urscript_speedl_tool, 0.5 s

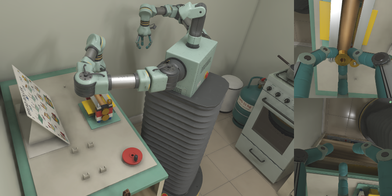R 50 805 1545, 1 100 1, 18 1 -98, 40, tips 0 -28 147, 24 14 147, -24 14 146. L -195 826 1114, 0 100 -1, -38 -1 -93, 21, tips 0 18 146, 16 -9 146, -17 -10 146. Base. Camera 1847, 6 63 77, 100 -9 0

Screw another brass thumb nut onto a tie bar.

speedl(in_tool([0.001, -0.001, 0.000, 0.00, 0.00, 0.00]), a=5) # right
rq_move(184) # right
set_thumb([0.000, 0.000, 0.000]) # right
set_index([0.000, 0.000, 0.000]) # right
set_middle([0.000, 0.000, 0.000]) # right
speedl(in_tool([-0.033, -0.066, 0.039, -0.01, 0.01, 0.19]), a=5) # left
rq_move(244) # left
set_thumb([0.000, 0.004, 0.002]) # left
set_index([0.003, -0.005, 0.003]) # left
set_middle([-0.006, -0.003, 0.003]) # left
set_base([0.000, 0.000, 0.000])
